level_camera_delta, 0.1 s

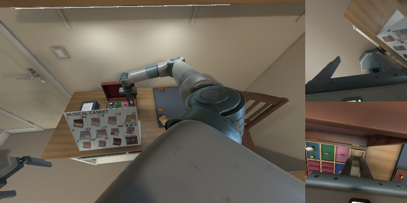R -182 708 539, 0 100 1, 100 0 9, 25. L -549 580 7, 0 100 0, 64 0 76, 128. Base. Head -50 52. Camera 770, 0 79 61, 100 0 0

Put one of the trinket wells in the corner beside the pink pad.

R500506499500500500504 L500500500500500500500 B500500500
